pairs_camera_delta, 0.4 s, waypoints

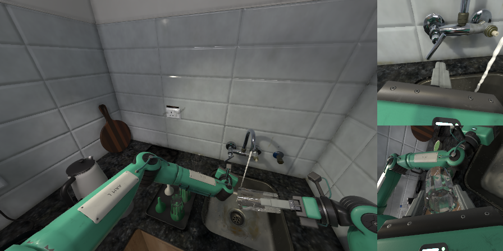R 261 259 420, -82 19 54, 56 49 67, 63. L 246 256 769, 41 -22 88, 87 39 -31, 0. Base. Camera 698, 0 -88 -47

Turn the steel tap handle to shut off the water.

R: position x=-1 y=+0 z=+0 rotation rx=+0.1 ry=-0.1 rz=+0.1 grip=-17 | L: position x=+6 y=+5 z=+10 rotation rx=+9.0 ry=-3.3 rz=-2.4 | base forward=+0 left=+0 turn_left=+0.0
